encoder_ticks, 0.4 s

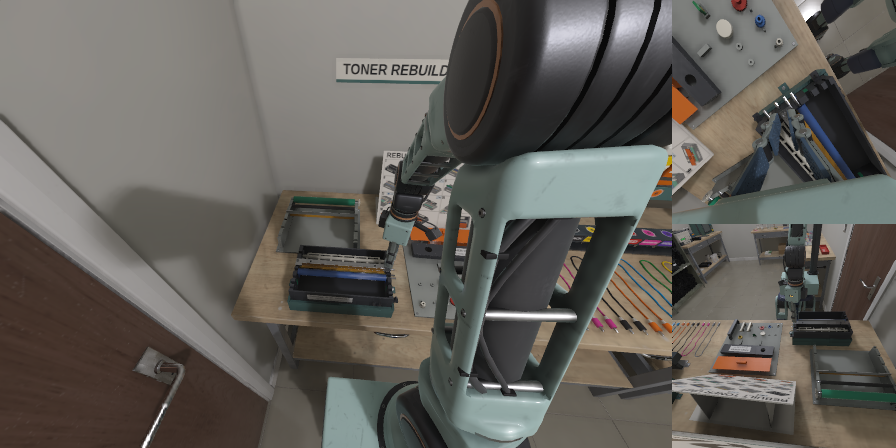R joints -26 15 -26 124 9 43 -75, 409 13 1024, 0 0 -100, -93 36 0, 15. Torso joints 423. Base. Camera 1 142 1562, 71 6 -70, 8 -100 0
1756,2218,1752,3459,2153,2535,1190,15,423,0,0,2048

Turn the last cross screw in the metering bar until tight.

1845,2229,1850,3469,2127,2502,591,15,423,0,0,2048
